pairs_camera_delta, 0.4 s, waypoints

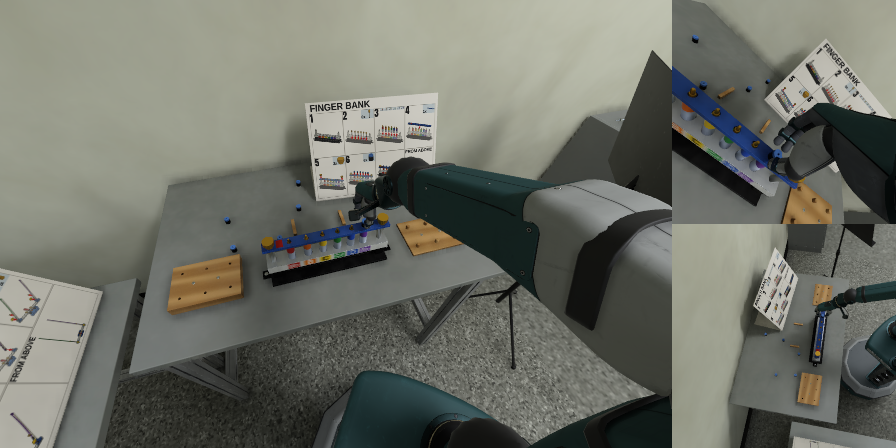R 70 -13 630, 0 64 76, -26 -74 62, 20, tips 15 29 124, 24 64 126, 6 64 125. Base. Head 22 50. Camera 1428, 0 -64 -77

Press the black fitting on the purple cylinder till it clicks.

position x=+0 y=+0 z=+0 grip=-11 thumb thumb_x=+0 thumb_y=+6 thumb_z=+0 index index_x=+0 index_y=-5 index_z=-1 middle middle_x=+0 middle_y=-5 middle_z=+0
